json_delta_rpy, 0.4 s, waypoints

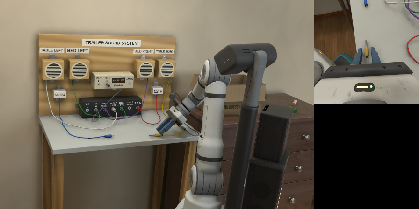R 361 -239 30, 53 47 -71, 67 -74 1, 26. Base. Camera -257 1293 686, 37 -88 -31, -91 -41 9

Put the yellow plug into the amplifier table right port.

{"arm": {"position": {"x": 1.1, "y": 0.9, "z": -13.1}, "rotation": {"roll": 0.0, "pitch": 0.1, "yaw": 0.0}}}
